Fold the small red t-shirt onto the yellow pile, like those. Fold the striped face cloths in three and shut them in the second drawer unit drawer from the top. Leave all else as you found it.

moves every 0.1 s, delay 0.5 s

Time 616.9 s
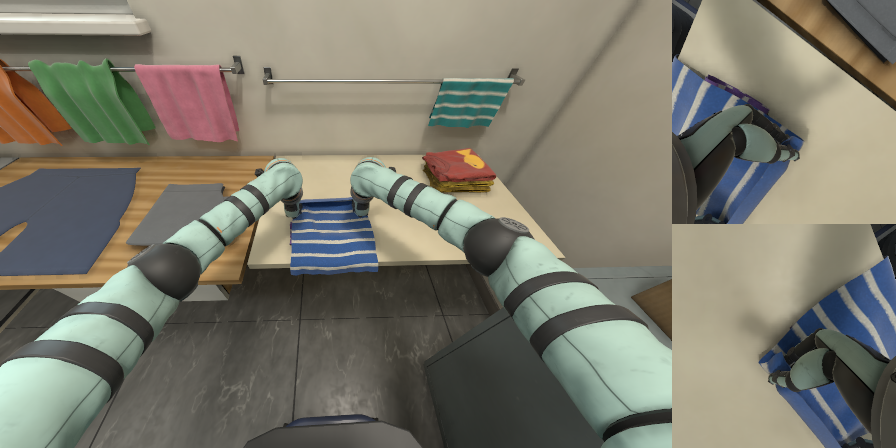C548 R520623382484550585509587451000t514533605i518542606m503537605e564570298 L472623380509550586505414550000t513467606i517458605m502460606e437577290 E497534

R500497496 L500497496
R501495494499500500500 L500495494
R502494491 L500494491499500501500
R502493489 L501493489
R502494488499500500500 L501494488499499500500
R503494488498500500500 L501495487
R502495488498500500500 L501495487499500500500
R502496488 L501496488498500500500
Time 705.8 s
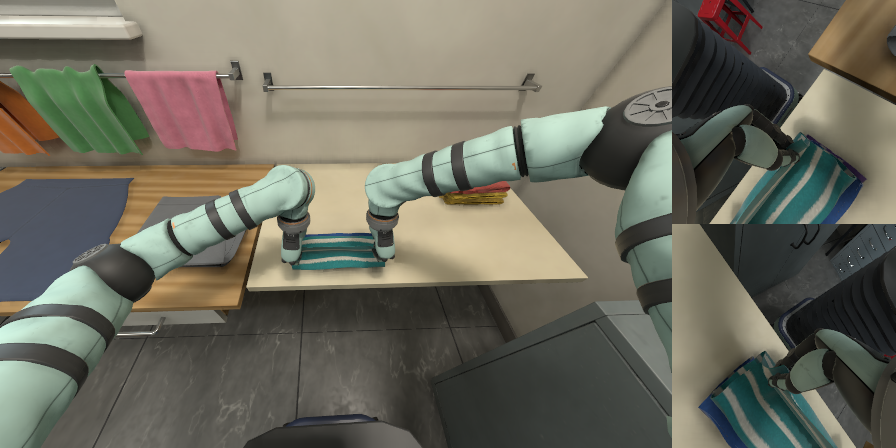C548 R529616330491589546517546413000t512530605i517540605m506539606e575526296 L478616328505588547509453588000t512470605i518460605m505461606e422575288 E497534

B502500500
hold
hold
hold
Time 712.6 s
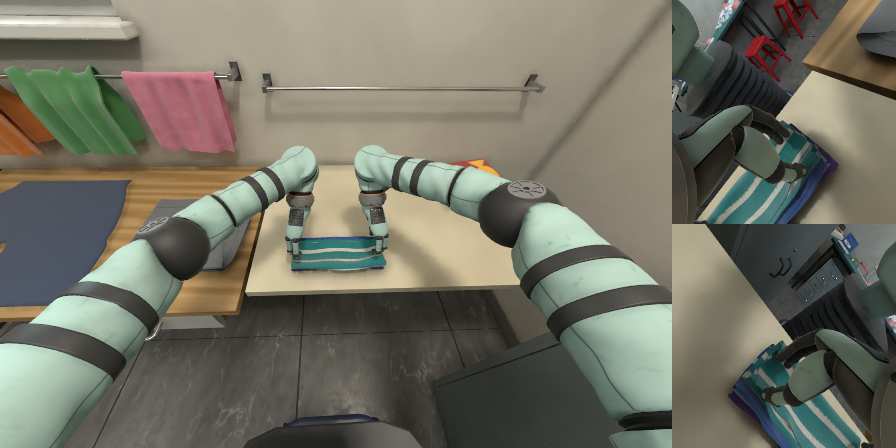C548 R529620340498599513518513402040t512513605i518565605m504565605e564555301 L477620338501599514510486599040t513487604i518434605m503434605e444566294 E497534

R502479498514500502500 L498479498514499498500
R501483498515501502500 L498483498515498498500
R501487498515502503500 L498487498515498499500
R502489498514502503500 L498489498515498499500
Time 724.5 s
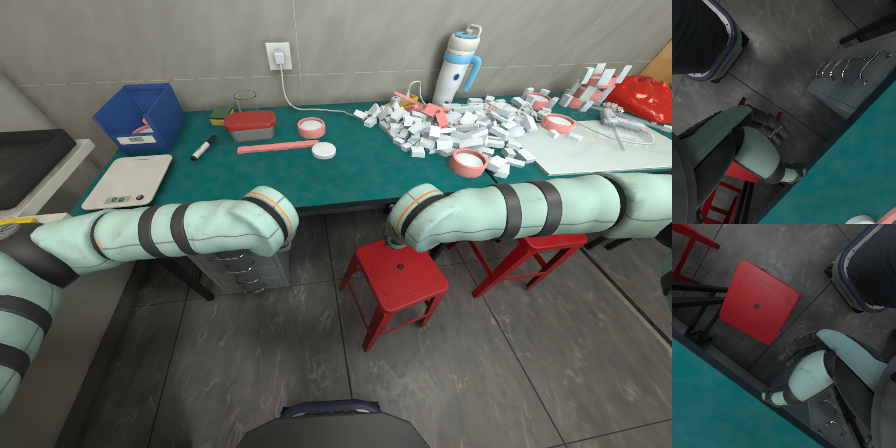C553 R534597325496538592502592462040t512513605i518566605m504565605e602544285 L474597323496539592498408539040t513487604i518434605m503434605e407562282 E497534

R500512498501500500500e500523510 L500512498e500508513
R499506498e500519510 L500507498501500500500e500503513
R499499498501500500500 L500499498e500495507
Le501495502
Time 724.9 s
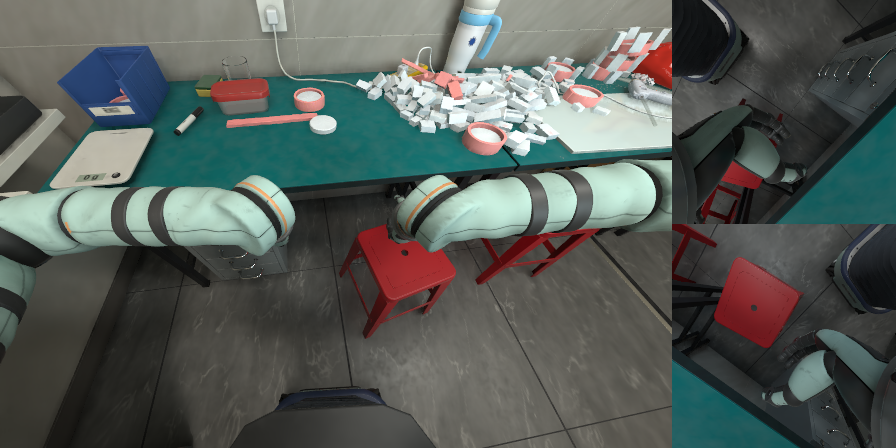C557 R534591317496539592502592462040t512513605i518566605m504565605e603541281 L474591315497540592498408540040t513487604i518434605m503434605e407554280 E497534

R500496498 L500496498
hold
L500501500500500500500
R500501500 Lt500502500i500498500m500498500
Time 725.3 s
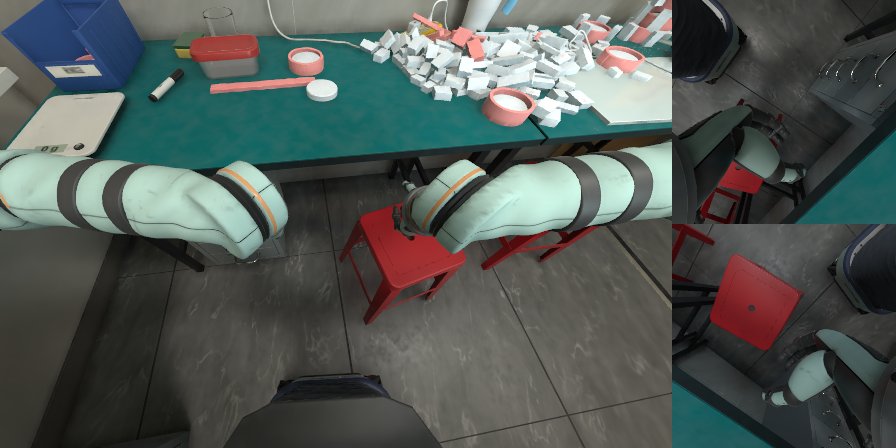C561 R535582309496538592502593462040t512513605i518566605m504565605e604533276 L475582307497539592498408539040t513487604i518434605m503434605e407539277 E497534

R500505497 L499506497
R499511493501500500500 L498513493501501500500
R499518489502500500500 L497523490502502500500
R499524485502500500500 L496530487502502500500
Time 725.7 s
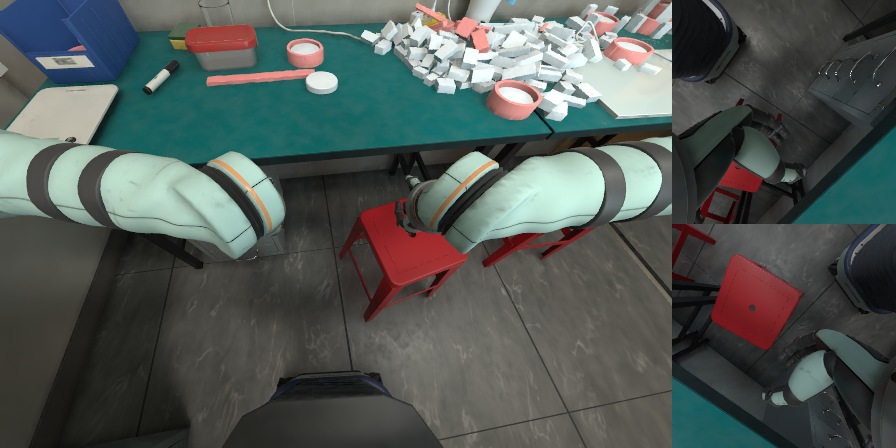C561 R535581309496537593502593463040t512513605i518566605m504565605e604533276 L475581307497538592498408538040t513487604i518434605m503434605e407539277 E497534

R498527484502500500500 L496533486502502500500
R498527484502500500500 L496533486502502500500
R499527485 L496533486502502500500
R499527484501500500500 L496533486502502500500
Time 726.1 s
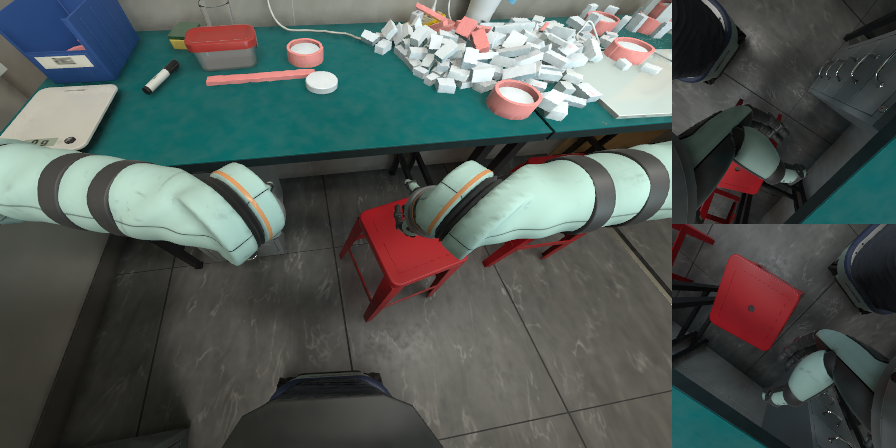C561 R535585308496536593502593464040t512513605i518566605m504565605e603537277 L474586305498537593499407537043t513488604i518433605m503432605e406544277 E497534

R499527484502500500500 L496533485502502500500
R499526484502500500500 L496533486502502500500
R499526484502500500500 L496533486502502500500
R499527484 L496533486502502500500
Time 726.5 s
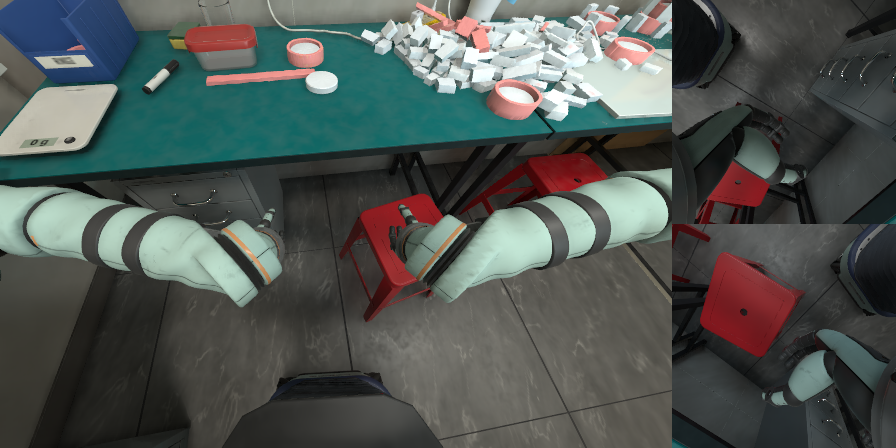C561 R534597301496533594502594467040t512513605i518566605m504565605e601546278 L473601300501534594500406534043t513489604i518432605m503432605e405556274 E497534

R499527484502500501500 L496533486502503500500
R499527485 L496533485502503500500
R499527485502500500500 L496533486502502500500
R499526484 L496532487502502500500
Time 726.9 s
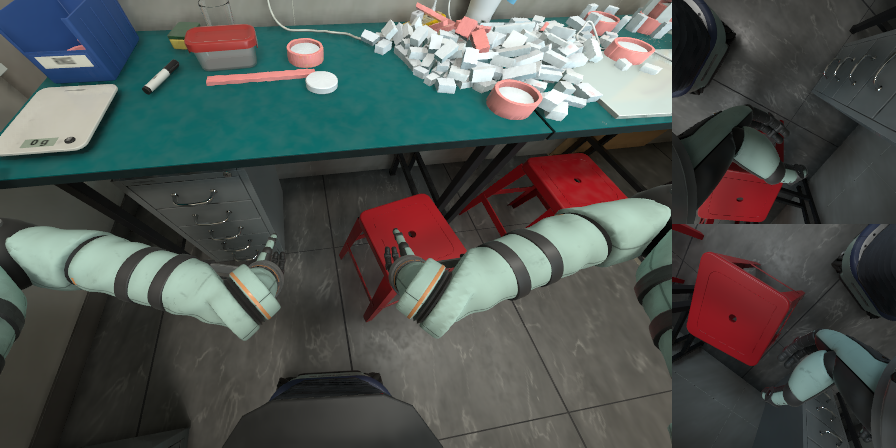C561 R534610295496531595502595469040t512513605i518566605m504565605e599558278 L471616294503531595501405531043t513489604i518432605m503432605e403568269 E497534

R500521487501500500500 L496526488501502500500
R500515491 L497519491501502500500
R499507494 L499510495
hold
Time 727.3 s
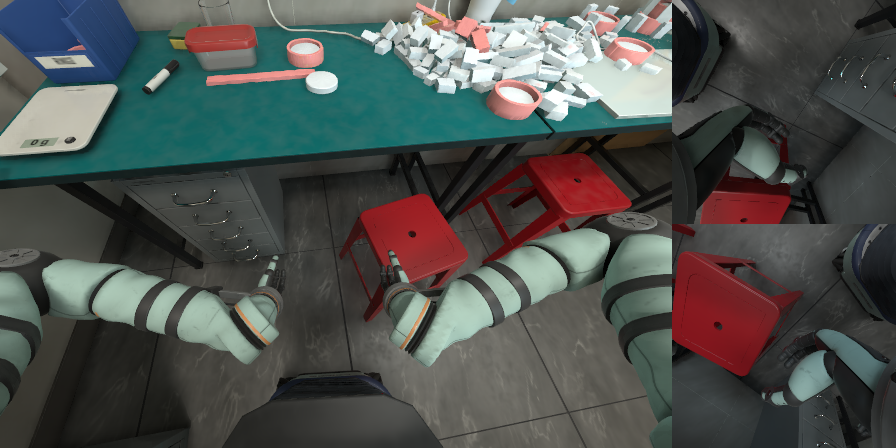C561 R533622288496528596501596472040t512513605i518566605m504565605e597571275 L469631288507528596502404528043t513489604i518432605m503432605e402578263 E497534

R500499499
hold
hold
hold
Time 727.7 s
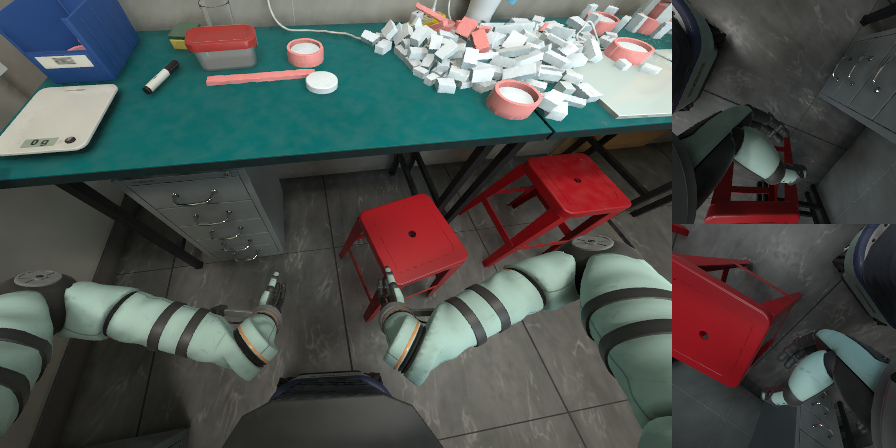C561 R533631284496526596501597474040t512513605i518566605m504565605e596577272 L468642284509526596503403526043t513489604i518432605m503432605e402582259 E497534

hold
L500499500
R500499499501500500500
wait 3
Le494511485
Le488526465
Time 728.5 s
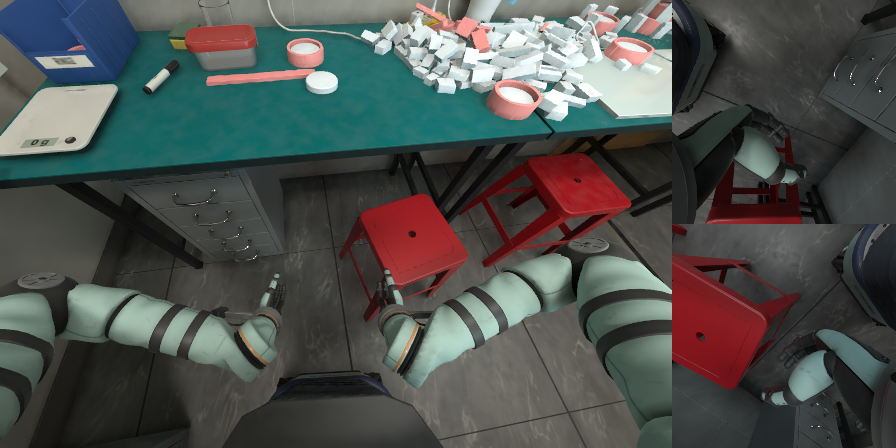C561 R533631284496526596501596474040t512513605i518566605m504565605e596577272 L468643284509526596503403526043t513489604i518432605m503432605e402582260 E497534

R500498499 L500498499e489532455
Le494532452
Le500532449
Le505531448
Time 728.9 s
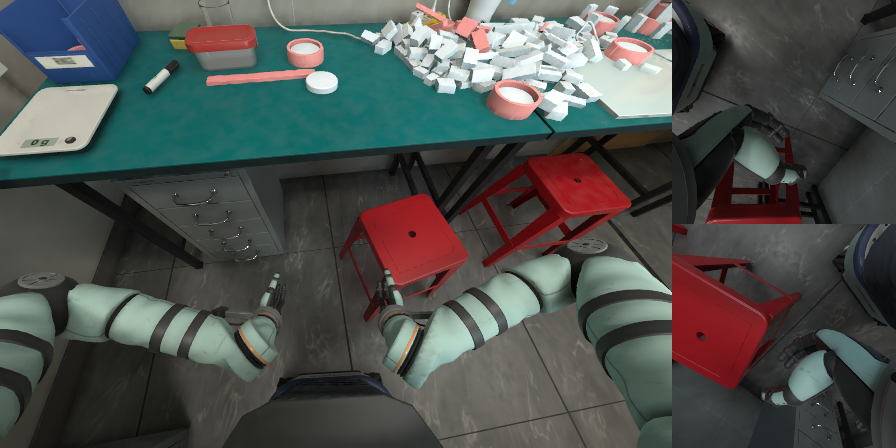C561 R533631284496526597501597474040t512513605i518566605m504565605e596577272 L468643285509526596503403526043t513489604i518432605m503432605e400584257 E497534

Le512529447
Le518527446
Le525525447
Le532522447
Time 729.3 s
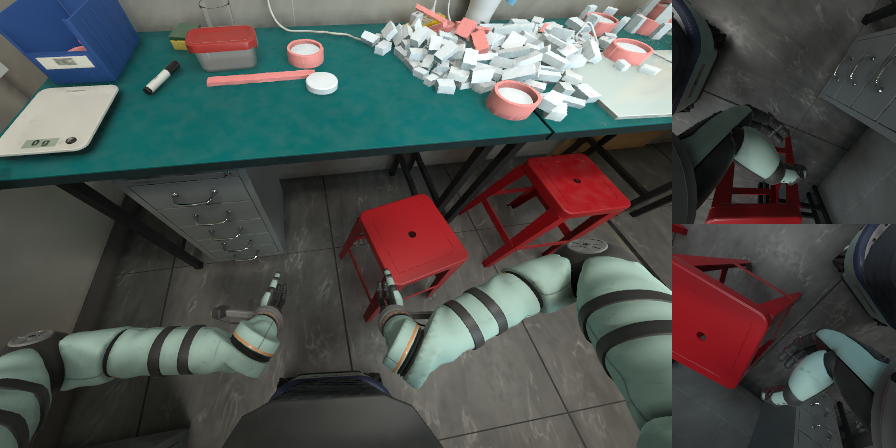C561 R533631284496526597501597474040t512513605i518566605m504565605e596577272 L468643285509527596503404527043t513489604i518432605m503432605e398598236 E497534

Le537518450
L499499499e527510468
Le511504488
hold
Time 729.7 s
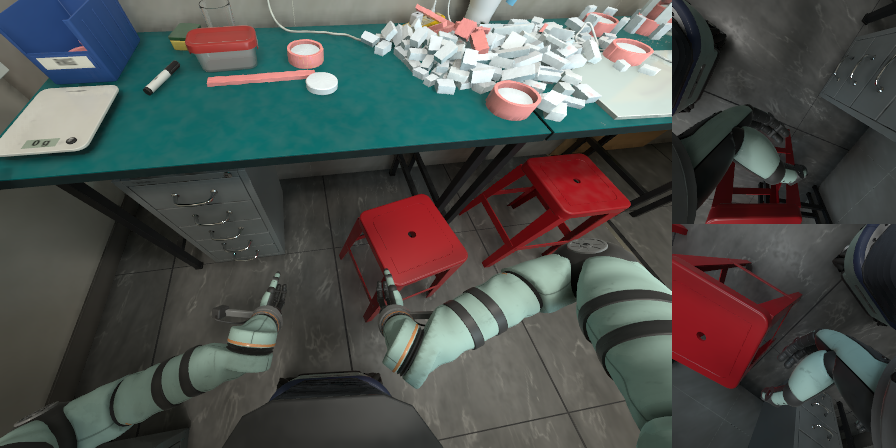C561 R533631284496526597501597474040t512513605i518566605m504565605e596577272 L468643285509527596503404527043t513489604i518432605m503432605e405610213 E497534

L500499499
hold
Re504503496
Re513519479
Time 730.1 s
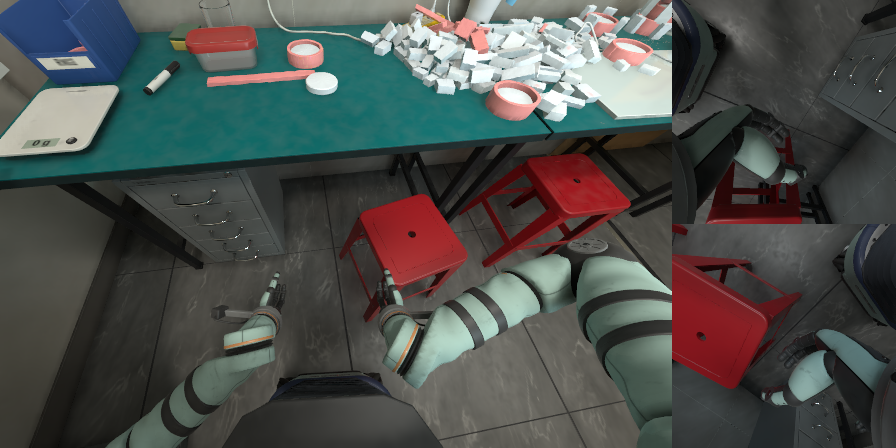C561 R533631284496526597501597474040t512513605i518566605m504565605e596577272 L468643285509526596503403526043t513489604i518432605m503432605e416615199 E497534

Re518532463
R500499499500499500500e516536456
Re511535453
Re505535450
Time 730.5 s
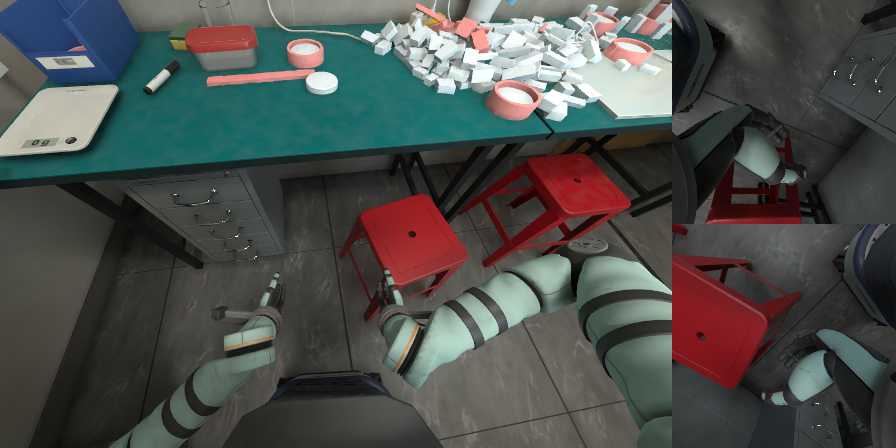C561 R533631284496526597501597474040t512513605i518566605m504565605e596578271 L468643285509526596503403526043t513489604i518432605m503432605e416615199 E497534

R500498499e499533449
Re493531447
Re488529446
Re482526446
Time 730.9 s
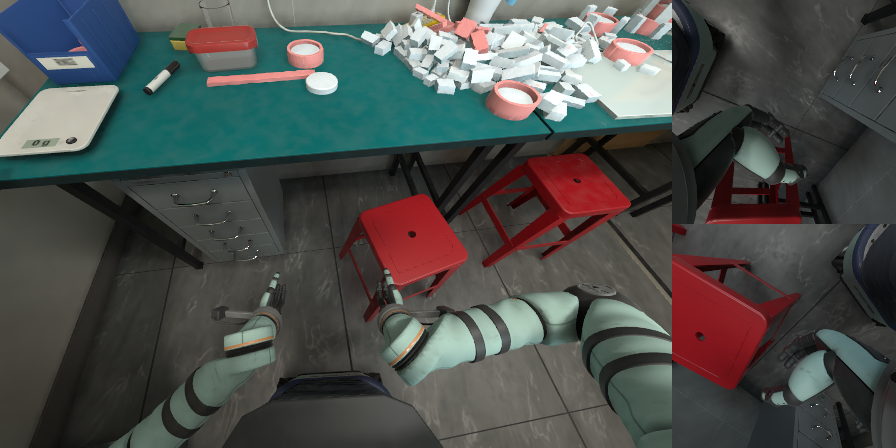C561 R533632284496527596501596473040t512513605i518566605m504565605e603593253 L468643285509526596503403526043t513489604i518432605m503432605e416615199 E497534

Re475524446
Re470520447
Re477512463
R500498499
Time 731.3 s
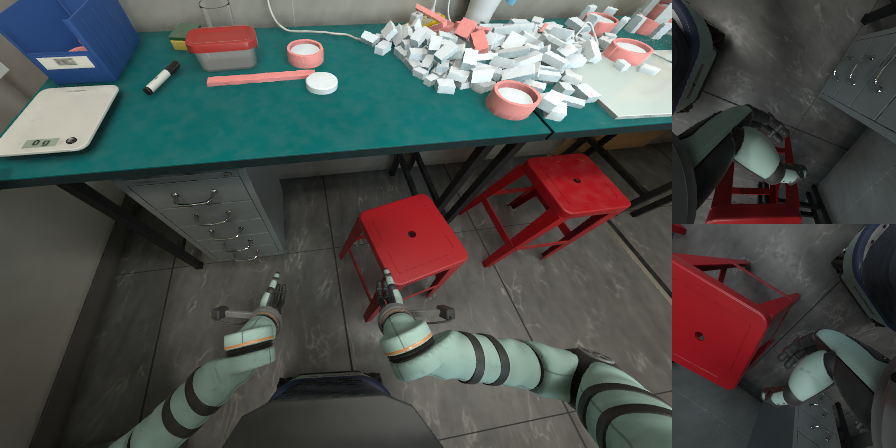C561 R533632284496527596501596473040t512513605i518566605m504565605e600607230 L468643285509526596503403526043t513489604i518432605m503432605e416615199 E497534

hold
hold
hold
B501500502
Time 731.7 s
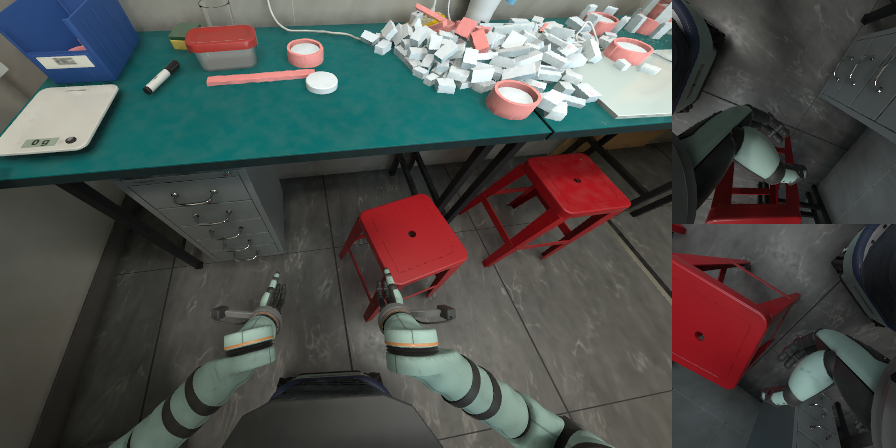C561 R533631284495527596501596473040t512513605i518566605m504565605e590615210 L468643285509526596503403526043t513489604i518432605m503432605e416615199 E497534

B507500511
B516500526
B525501541
B533502553
B539502562
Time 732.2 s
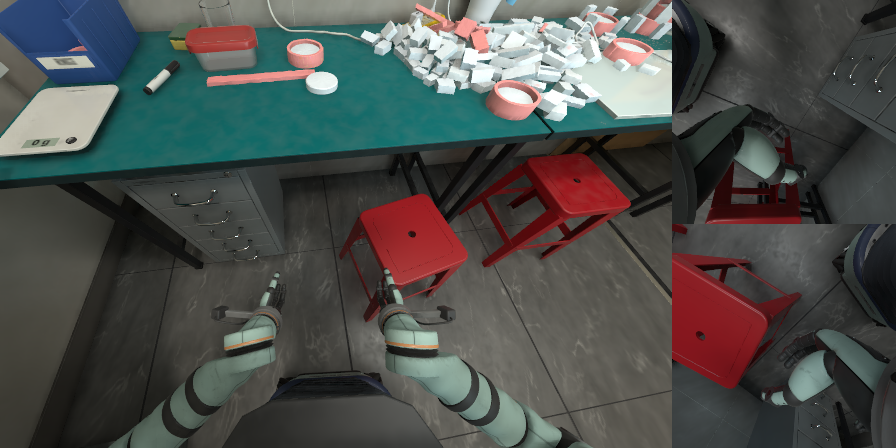C561 R533631284496526596501597474040t512513605i518566605m504565605e589615209 L468643285509526596503403526043t513489604i518432605m503432605e416615199 E497534

B541502567
B541502568
B540502564
B535502556
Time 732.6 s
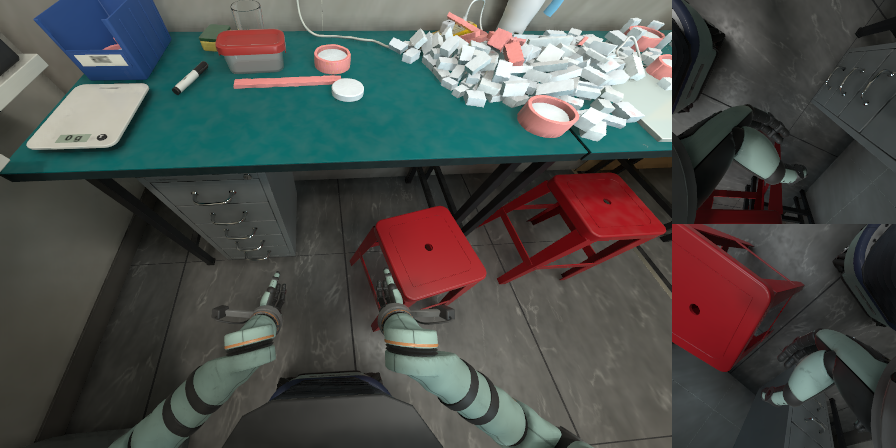C561 R533632285495526596501597474040t512513605i518566605m504565605e589615210 L468643286509526596503403526043t513489604i518432605m503432605e416615200 E497534

B528501545
B519500531
B510500516
hold
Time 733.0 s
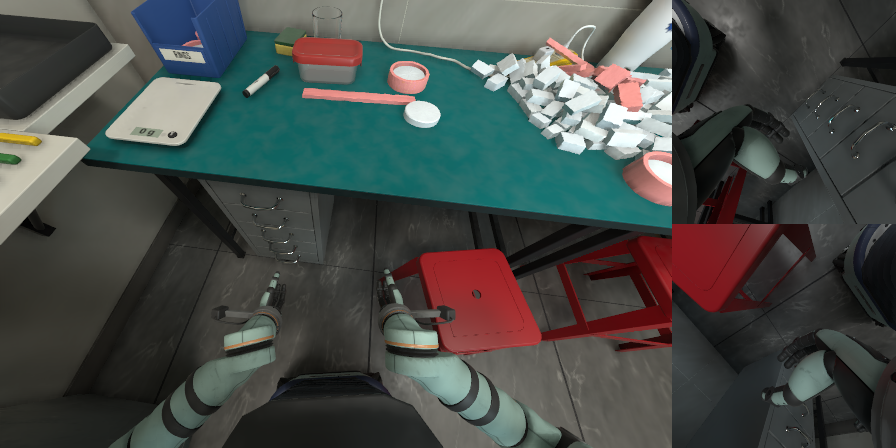C561 R533631284496526596501596474040t512513605i518566605m504565605e589615209 L468643285509526596503403526043t513489604i518432605m503432605e416615199 E497534

hold
hold
hold
hold
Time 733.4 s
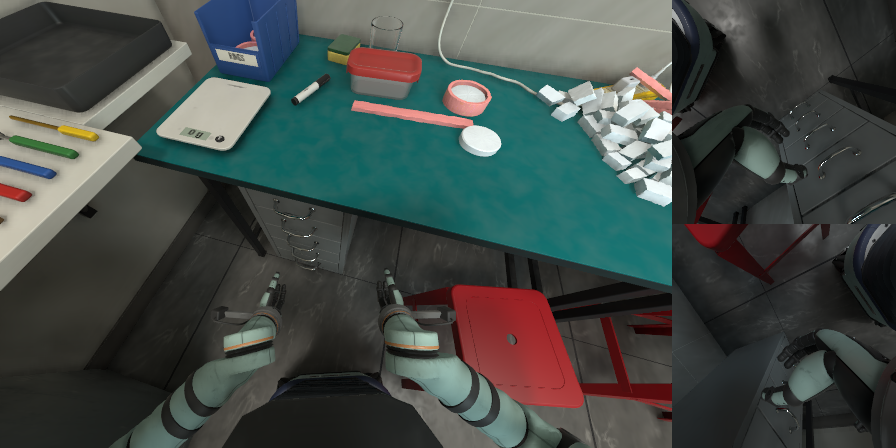C561 R533631283496526596501596474040t512513605i518566605m504565605e589615208 L468643284509526596503403526043t513489604i518432605m503432605e416615198 E497534

hold
hold
L500501503500501500500
L501509514500503501500e505502509
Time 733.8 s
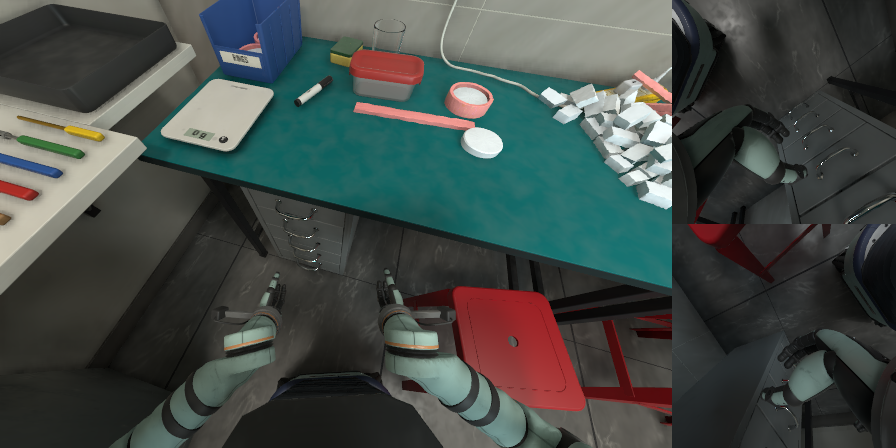C561 R533631284496526596501597474040t512513605i518566605m504565605e589615209 L468643285509526596503403526043t513489604i518432605m503432605e416615199 E497534

L502519530499506502500e512505517
L502527544499508501500e516506527
L501530551499508500500e518505532
L499527550500508499500e519504532
L498521541501506498500e517502526
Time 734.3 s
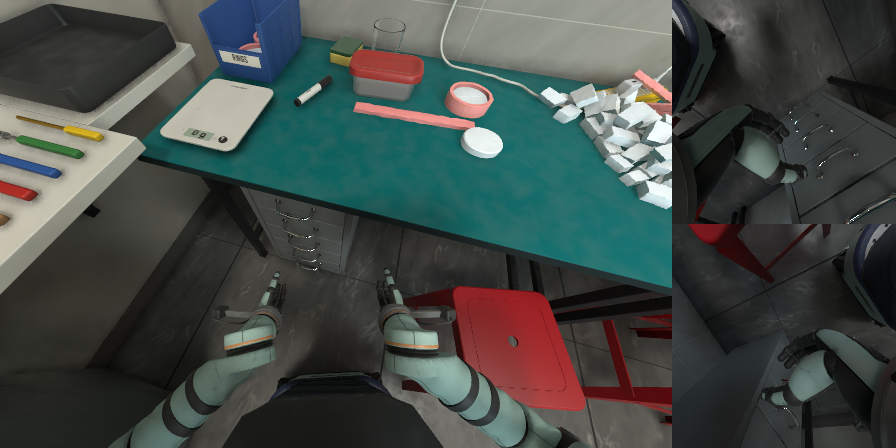C561 R533631284496526596501597474040t512513605i518566605m504565605e589615209 L468644287510526596504403526043t513489604i518432605m503432605e417616201 E497534

L499513527501504498500e512500518
L500504512
hold
L500498500
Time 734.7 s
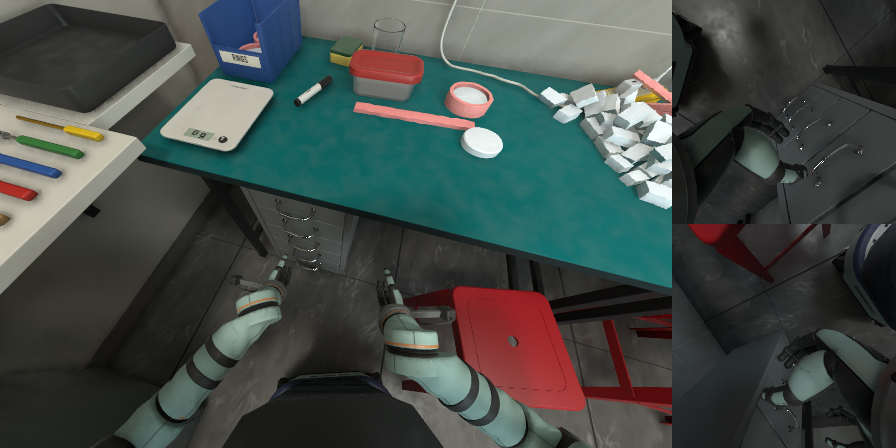C561 R533631284496526596501596474040t512513605i518566605m504565605e589615209 L469656306521527594507404526043t513489604i518432605m503432605e424618213 E497534

hold
hold
L500499502
L501500505
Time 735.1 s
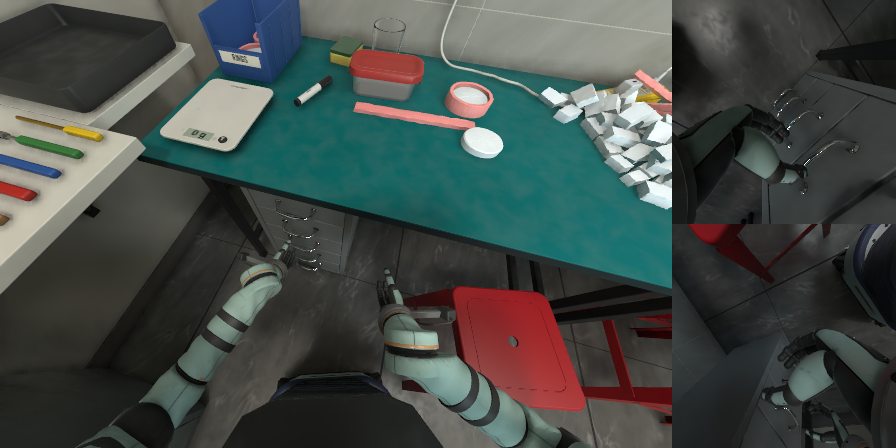C561 R533631284496526596501597474040t512513605i518566605m504565605e589615209 L469662316526526593507403525043t513489604i518432605m503432605e427618218 E497534

L503501510
L504502513
L505503515
L505503516
L504503516
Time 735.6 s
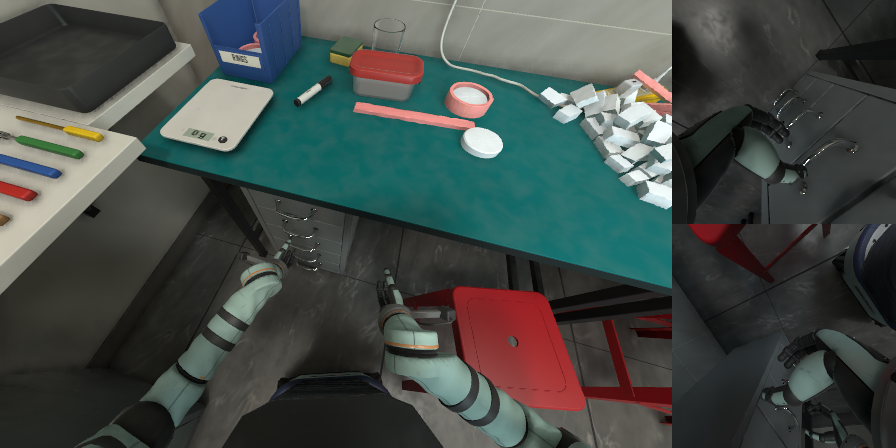C561 R533631284496526596501597474040t512513605i518566605m504565605e589615209 L469662317526526593507403525043t513489604i518432605m503432605e428618219 E497534

L505503516
L504502514
L503500510
L502499506
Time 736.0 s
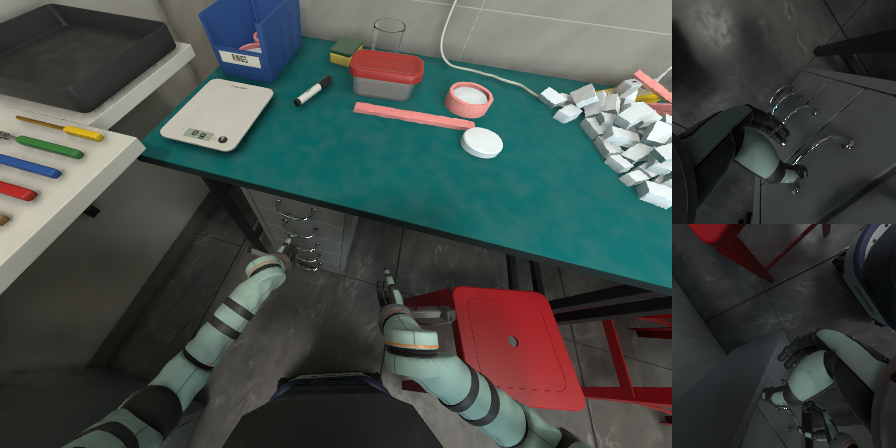C561 R533631284496526596501597474040t512513605i518566605m504565605e589615209 L471664324526526593507403525043t513489604i518432605m503432605e430617226 E497534

hold
hold
Lt500499500i500501500
Lt500494500i500505500m500505500
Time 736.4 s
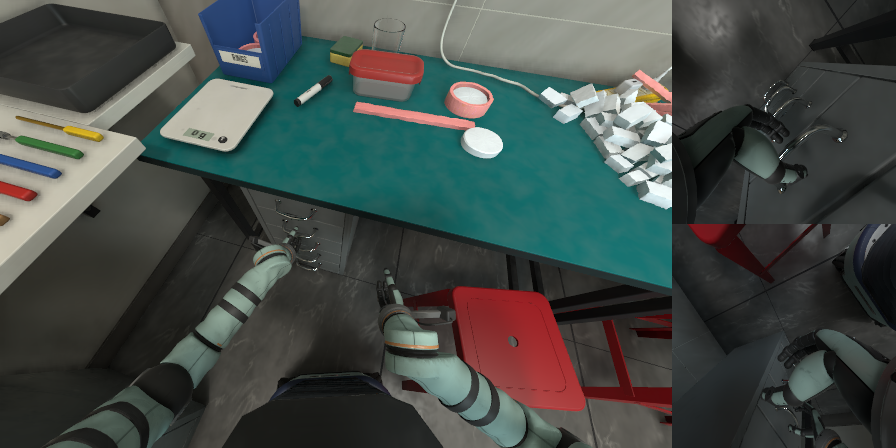C561 R533631284496526596501597474040t512513605i518566605m504565605e589615209 L473665330526526593507403525043t513489604i518432605m503432605e432615233 E497534

hold
Li500505500m500505500
Lt500496500i500504500m500505500
Lt500496500i500504500m500505500
Li500504500m500505500
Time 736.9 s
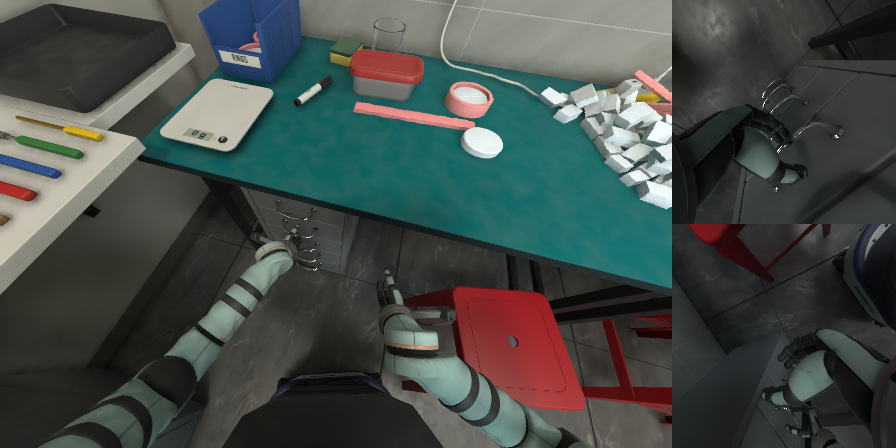C561 R533631284496526596501597474040t512513605i518566605m504565605e589615209 L473665331526526593507403525041t513487604i518434605m503433605e433615234 E497534

Lt500496500i500504500m500505500
Lt500496500i500504500m500505500
Lt500496500i500504500m500505500
Lt500496500i500504500m500505500
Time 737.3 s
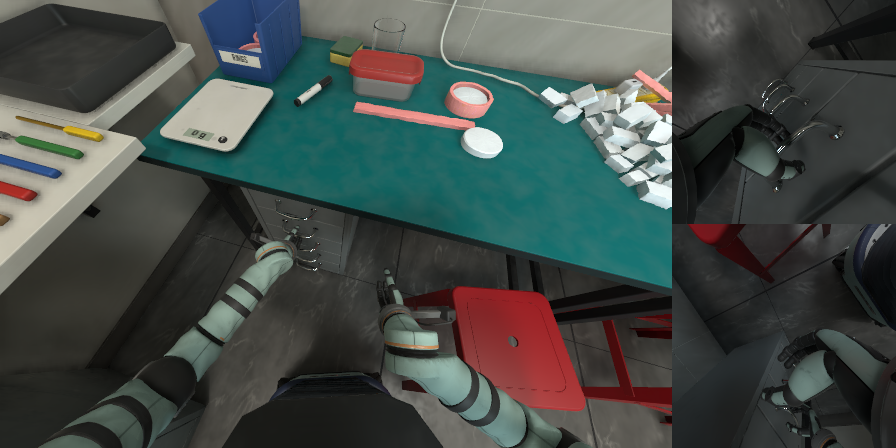C561 R533631284496526596501597474040t512513605i518566605m504565605e589615209 L473665331526526593507403525029t513481604i518440605m503440605e433615234 E497534

Lt500496500i500504500m500505500
Lt500496500i500504500m500505500
Lt500496500i500504500m500505500
Lt500495500i500504500m500505500
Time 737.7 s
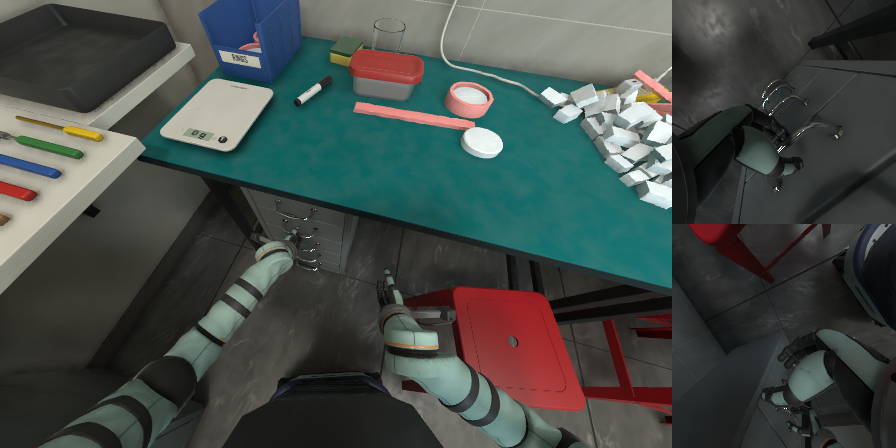C561 R533631284496526596501597474040t512513605i518566605m504565605e589615209 L473665331526526593507403525019t513477605i517445605m503446605e433615234 E497534

Lt500495500i500504500m500505500
Lt499495500i500504500m500504500
Lt499495500i500504500m500503500
Lt500495500i500505500
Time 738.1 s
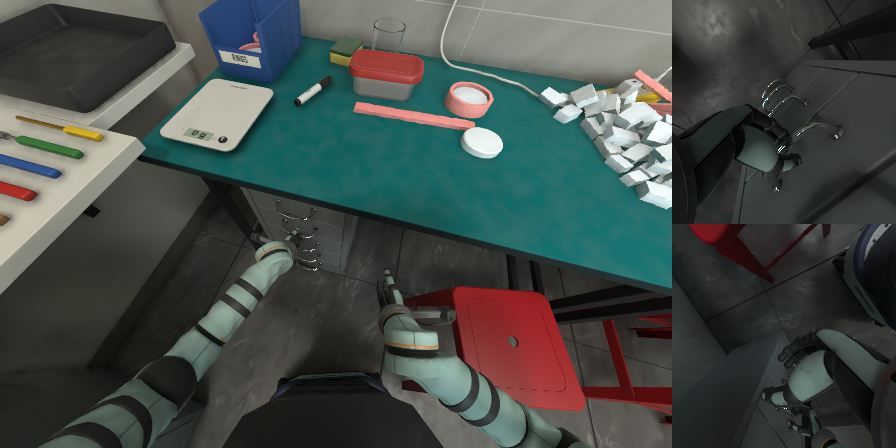C561 R533631284496526596501597474040t512513605i518566605m504565605e589615209 L473665331526526593507403525009t513473605i517449605m503452605e433615234 E497534

Lt500498500i500502500
Lt501490496i500507497m501504498
Lt503479489i499514492m501508495
Lt504471483i498519489m501511494
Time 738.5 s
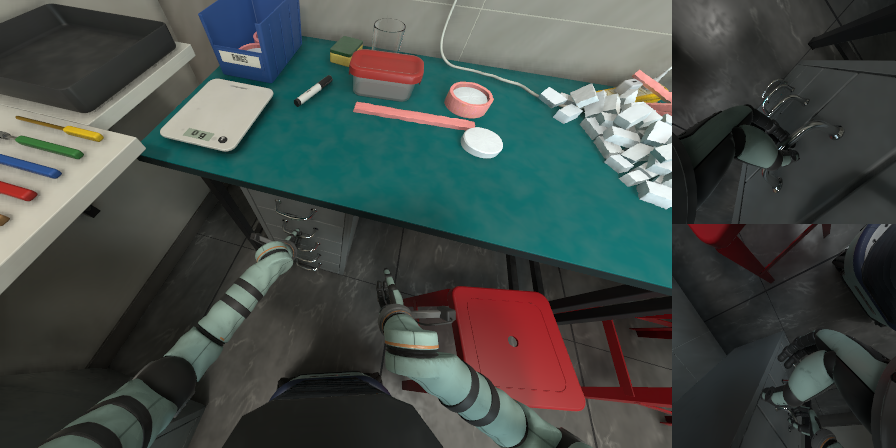C561 R533631284496526596501597474040t512513605i518566605m504565605e589615209 L473665331526526593507403525000t513467605i517454605m503457606e433615234 E497534

Lt504473484
L499499498t504475485i497517491
L499499498
hold
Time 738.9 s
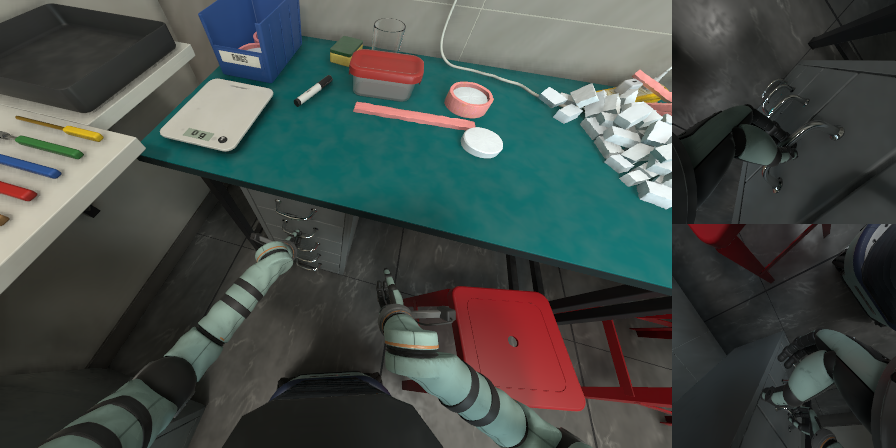C561 R533631284496526596501597474040t512513605i518566605m504565605e589615209 L473665331526526593507403525000t513463604i518456605m504460605e433615234 E497534

hold
Li498518491m501507495
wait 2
Lt504475485
L499499495i499518490
L498499493
L497499492
L497499491
L497499490
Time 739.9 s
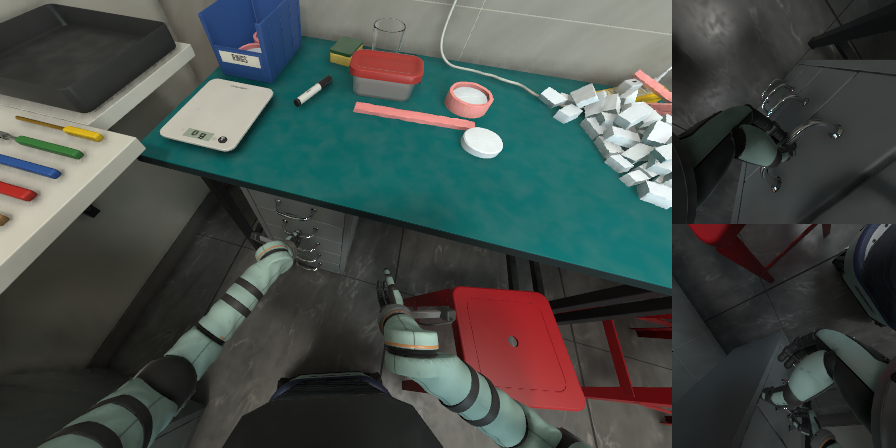C561 R533631284496526596501597474040t512513605i518566605m504565605e589615209 L473665332526526593507403525000t512462603i517457605m504462603e433615234 E497534

L497499491
L498499491
L498499492
L498499492
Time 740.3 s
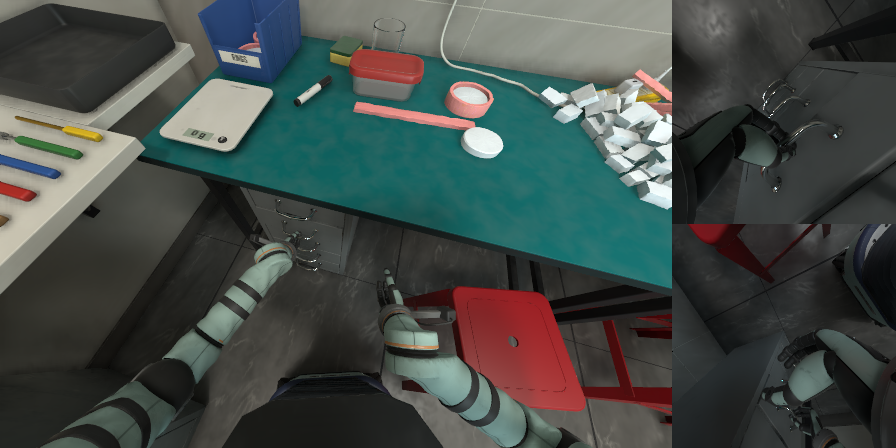C561 R533631284496526596501596474040t512513605i518566605m504565605e589615209 L473665330526526593507403525000t512462603i517457604m504462603e432615233 E497534

L498499493
L498499493
L498499493
L498499493
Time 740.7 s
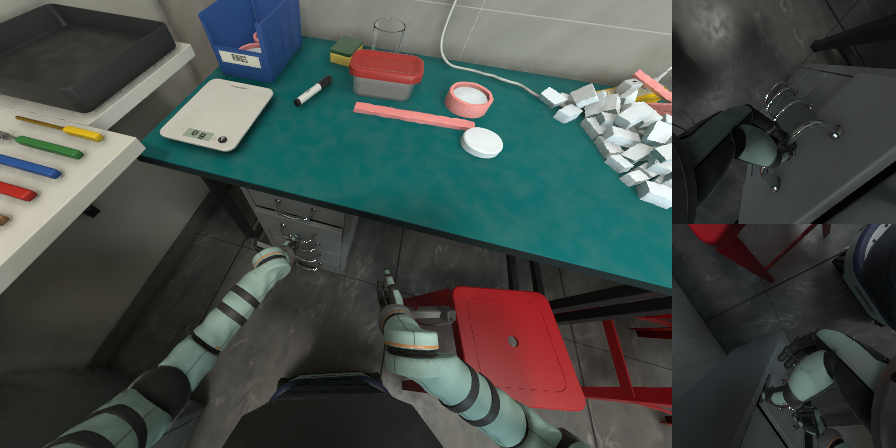C561 R533631284496526596501597474040t512513605i518566605m504565605e589615209 L472665327526526593507403525000t512462603i517457604m504462603e431616229 E497534

L498499493
L498499493
L498499493
L498499493
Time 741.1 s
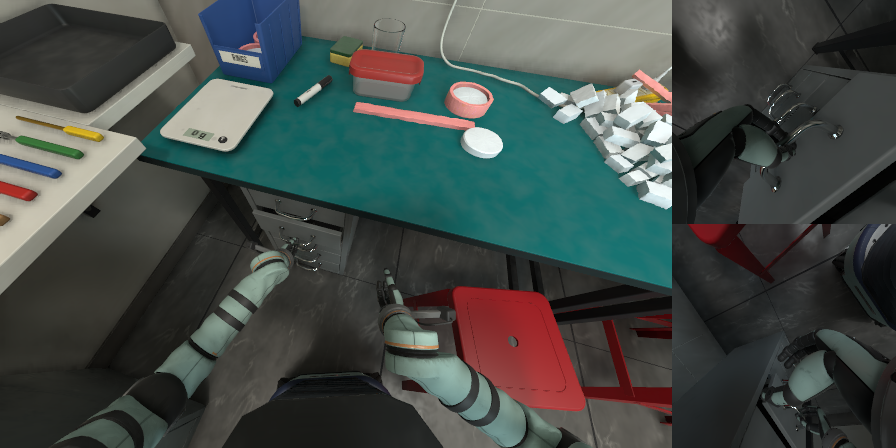C561 R533631284496526596501597474040t512513605i518566605m504565605e589615209 L471666325526526593507403525000t512461603i517457604m504462603e430616227 E497534

L498499493
L498499492
L498499492
L498499493
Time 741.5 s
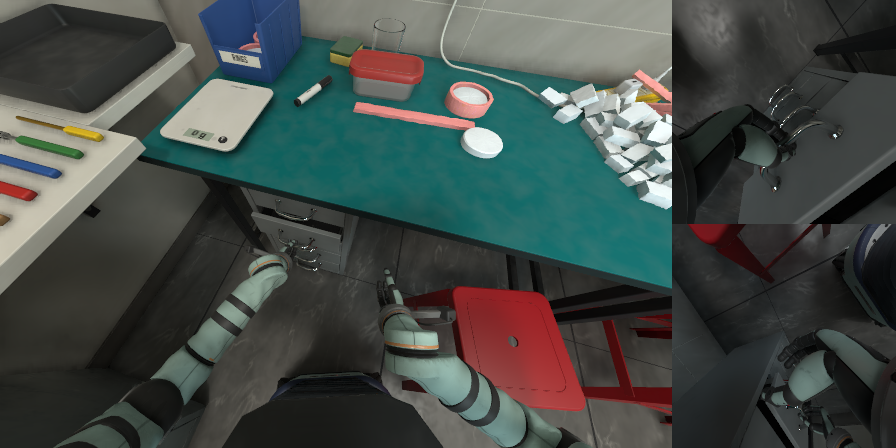C561 R533631284496526596501597474040t512513605i518566605m504565605e589615209 L470665322526526593507403525000t512461603i517457604m504462603e429617225 E497534

L498499493
L498499493
L498499493
L498499493
